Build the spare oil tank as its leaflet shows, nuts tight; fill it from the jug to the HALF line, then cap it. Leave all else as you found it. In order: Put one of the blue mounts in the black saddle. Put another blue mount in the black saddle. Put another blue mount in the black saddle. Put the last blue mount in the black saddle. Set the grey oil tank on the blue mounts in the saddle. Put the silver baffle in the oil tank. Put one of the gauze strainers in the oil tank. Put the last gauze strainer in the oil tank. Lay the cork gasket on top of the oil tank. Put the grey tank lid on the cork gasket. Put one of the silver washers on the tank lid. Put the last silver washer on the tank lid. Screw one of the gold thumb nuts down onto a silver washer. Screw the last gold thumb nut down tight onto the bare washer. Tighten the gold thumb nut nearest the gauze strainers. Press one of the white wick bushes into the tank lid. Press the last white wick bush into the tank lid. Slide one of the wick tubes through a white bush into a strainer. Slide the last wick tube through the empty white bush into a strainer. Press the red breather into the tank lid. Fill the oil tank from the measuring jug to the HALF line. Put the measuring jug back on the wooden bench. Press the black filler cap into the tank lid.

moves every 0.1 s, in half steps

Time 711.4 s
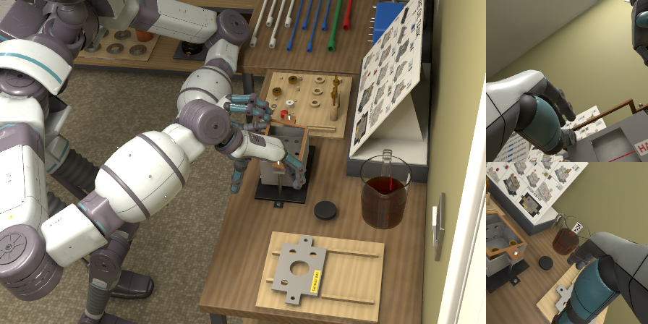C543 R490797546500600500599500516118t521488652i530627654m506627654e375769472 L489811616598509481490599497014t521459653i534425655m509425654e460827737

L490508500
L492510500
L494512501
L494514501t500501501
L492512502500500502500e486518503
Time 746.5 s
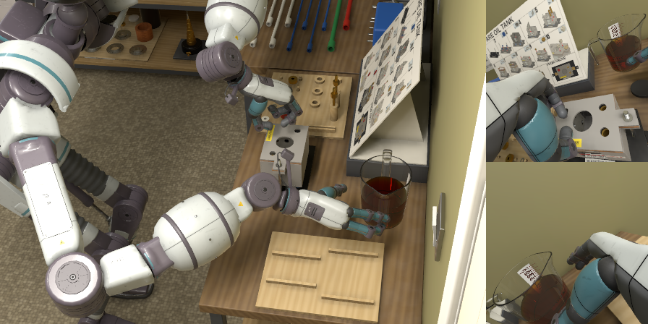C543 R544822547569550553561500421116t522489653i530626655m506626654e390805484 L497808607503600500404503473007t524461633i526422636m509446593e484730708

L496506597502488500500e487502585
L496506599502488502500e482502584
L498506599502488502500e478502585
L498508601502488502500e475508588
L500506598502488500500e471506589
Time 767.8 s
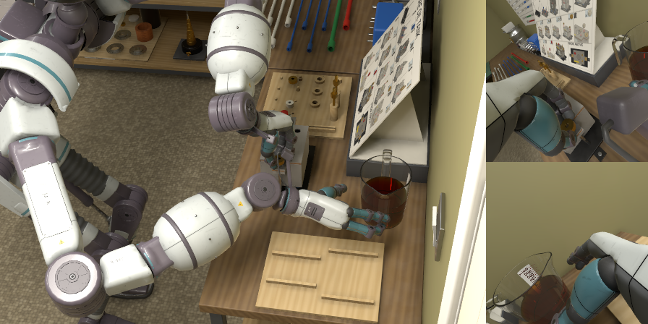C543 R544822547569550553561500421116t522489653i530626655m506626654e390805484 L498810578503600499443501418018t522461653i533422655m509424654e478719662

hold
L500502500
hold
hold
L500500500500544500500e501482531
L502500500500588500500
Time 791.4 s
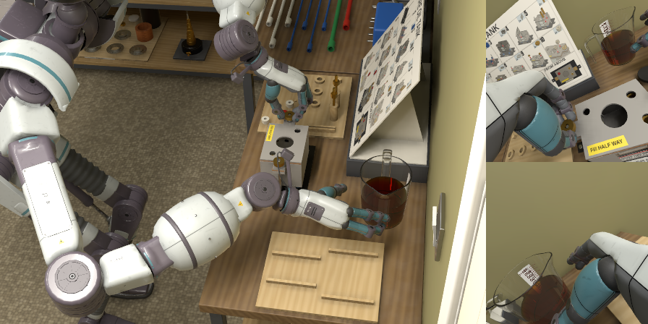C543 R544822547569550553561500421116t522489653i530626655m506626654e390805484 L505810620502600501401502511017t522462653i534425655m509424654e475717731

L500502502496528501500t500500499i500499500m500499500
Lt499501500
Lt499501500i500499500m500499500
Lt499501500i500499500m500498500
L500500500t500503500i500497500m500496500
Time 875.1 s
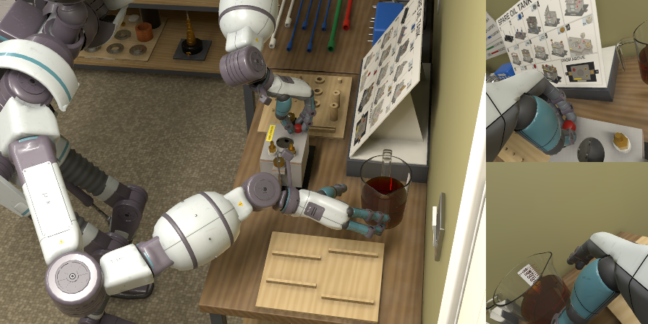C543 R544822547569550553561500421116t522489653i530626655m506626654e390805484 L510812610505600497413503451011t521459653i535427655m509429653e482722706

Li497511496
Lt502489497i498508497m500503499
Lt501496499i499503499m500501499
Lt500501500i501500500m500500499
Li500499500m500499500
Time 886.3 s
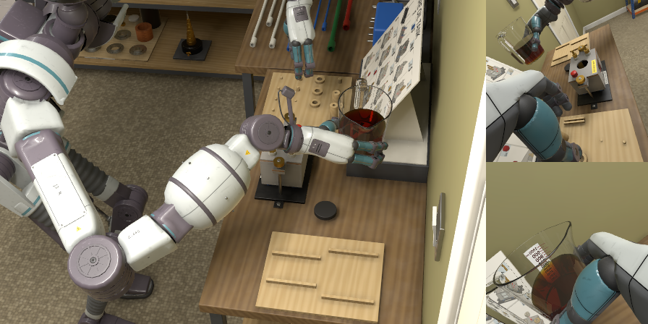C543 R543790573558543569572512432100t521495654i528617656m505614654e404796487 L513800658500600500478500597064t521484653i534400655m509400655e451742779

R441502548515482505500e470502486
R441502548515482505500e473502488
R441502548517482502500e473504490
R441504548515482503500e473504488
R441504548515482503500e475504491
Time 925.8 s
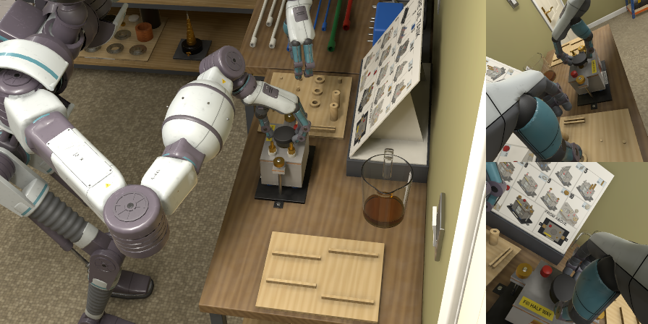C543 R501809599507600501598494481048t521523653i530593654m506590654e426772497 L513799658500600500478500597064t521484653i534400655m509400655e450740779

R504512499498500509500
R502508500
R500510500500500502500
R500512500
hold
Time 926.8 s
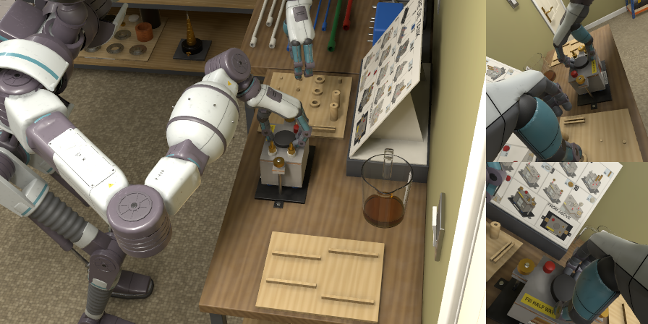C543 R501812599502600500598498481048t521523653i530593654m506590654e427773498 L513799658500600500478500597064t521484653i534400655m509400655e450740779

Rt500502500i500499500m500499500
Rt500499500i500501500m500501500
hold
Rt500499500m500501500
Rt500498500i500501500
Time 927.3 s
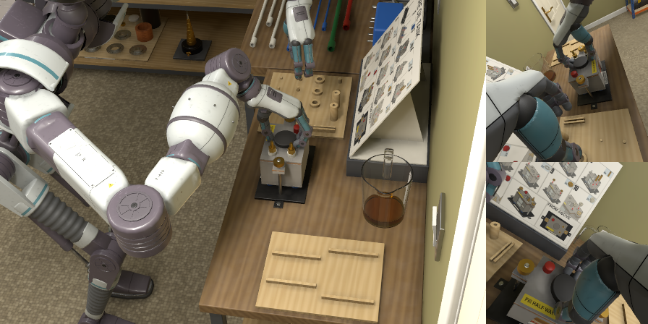C543 R501812599502600500598498481051t521522653i530595655m505592654e427773498 L513800658500600500478500597064t521484653i534400655m509400655e450740779

Rt500494500i500503500m500504500
Rt500493500i500504500m500504500
Rt500493500
Ri500500499
R502496500t500497500i500498500
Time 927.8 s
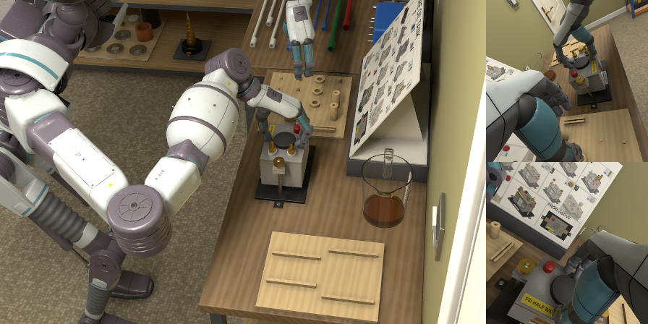C543 R501812599502600500598498481061t521516653i530599654m505596655e427773498 L513799658500600500478500597064t521484653i534400655m509400655e450740779

R504480499
R514470497t500501500m500501499
R534478494500500502500t500503500m500501500e510482506
R547494491i500501500
R551502490498500502500
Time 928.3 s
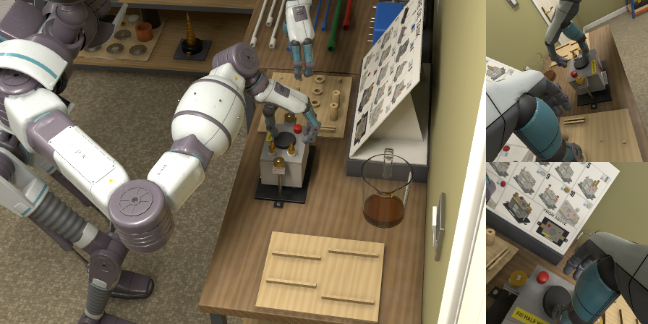C543 R507808598501600500598499481060t521517653i530597655m505597654e429770499 L513799658500600500478500597064t521484653i534400655m509400655e450740779

R541506493500500502500m500501500
R522510497
R506516499
R500518498
R500520498t500501501
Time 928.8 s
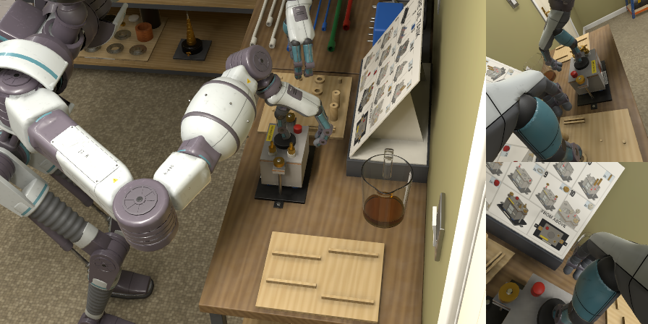C543 R512810597500600501598501481060t522518653i530598654m505598654e430772500 L513799658500600500478500597064t521484653i534400655m509400655e450740779

hold
R500520500498500498500
hold
R500514498
R500502498
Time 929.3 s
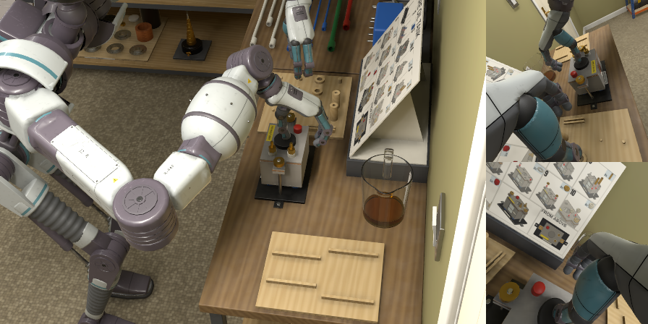C543 R512810597498600501598502481059t521519653i530598654m505598654e431772501 L513799659500600500478500597064t521484653i534400655m509400655e450740779

R502490498
R500484500t499499500e500486498
R498482500
R498490500
R500496500
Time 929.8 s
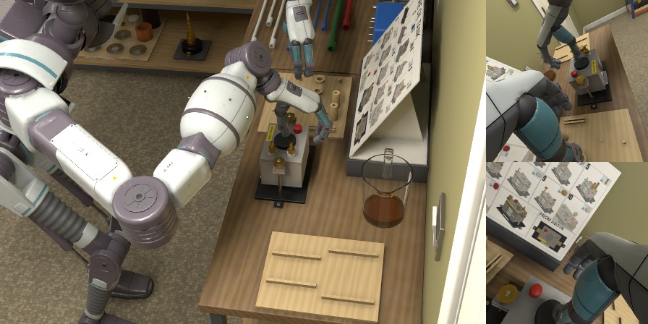C543 R512807597500600500598500481060t521518654i530598654m505598654e431770501 L513799658500600500478500597064t521484653i534400655m509400655e450740779

hold
hold
hold
hold
hold
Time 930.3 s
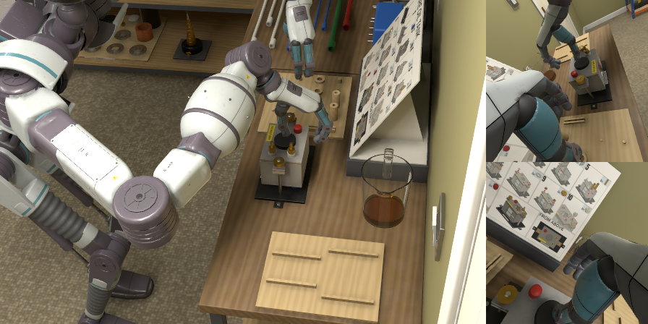C543 R512807597500600500598500481060t521518654i530598654m505598654e431770501 L513799658500600500478500597064t521484653i534400655m509400655e450740779

hold
hold
hold
hold
R485472479t500498500i500502500m500502500
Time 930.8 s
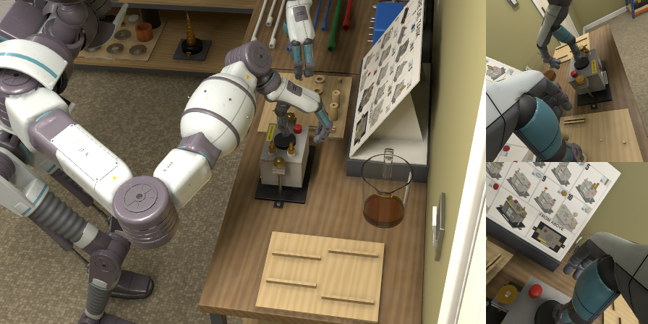C543 R512807597500600500598500481060t521518654i530598654m505598654e431770501 L513799658500600500478500597064t521484653i534400655m509400655e450740779

R468448458t500495500i500505500m500505500
R451442437t500492500i500508500m500508500
R443458429t500492500i500508500m501508500e427478441
R439466422e419478443
R441468421m500502500e413484442
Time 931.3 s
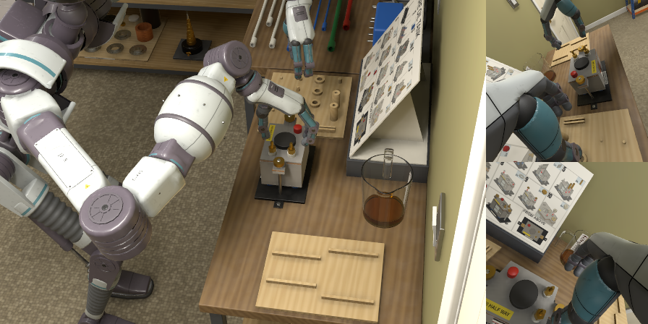C543 R502797584501600500598499481077t521510654i530607655m506607654e416764488 L513799658500600500478500597064t521484653i534400655m509400655e450740779

R441468423e412486448
R441468423e406486450
R439466424e403484454
R442470427
R462480449
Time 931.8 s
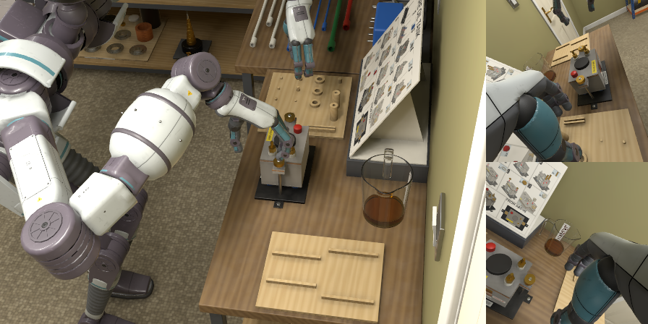C543 R485787562501600500598499481079t521508654i530608655m506608654e392761476 L513799658500600500478500597064t521484653i534400655m509400655e450740779

R484492477
hold
hold
hold
hold
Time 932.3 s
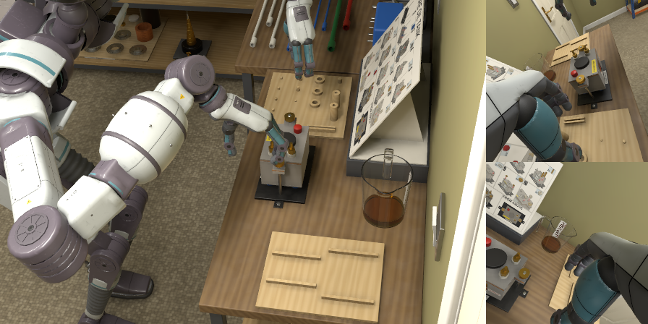C543 R484787560500600500598500481079t521508654i530608655m506608654e388761475 L513800659500600500478500597064t521484653i534400655m509400655e450740779

hold
hold
hold
hold
hold
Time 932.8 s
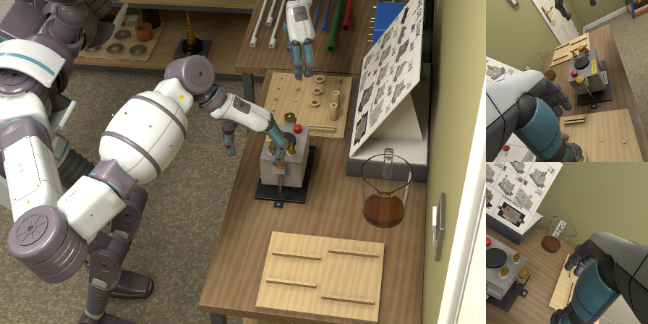C543 R483786559500600500598500481079t521508654i530608655m506608654e388761475 L513799658500600500478500597064t521484653i534400655m509400655e450740779

hold
hold
hold
hold
hold
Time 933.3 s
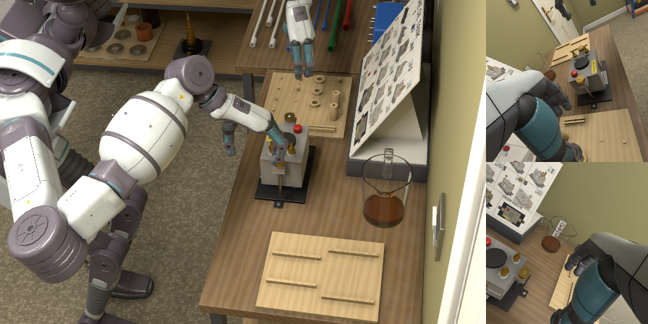C543 R483786559500600500598500481079t521508654i530608655m506608654e388761475 L513799658500600500478500597064t521484653i534400655m509400655e450740779

hold
hold
hold
hold
hold
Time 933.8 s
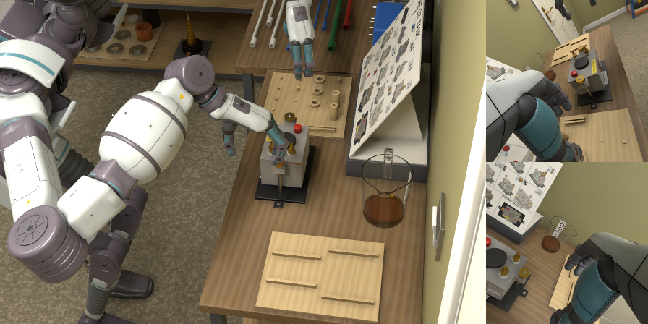C543 R483786559500600500598500481079t521508654i530608655m506608654e388761475 L513799658500600500478500597064t521484653i534400655m509400655e450740779

done
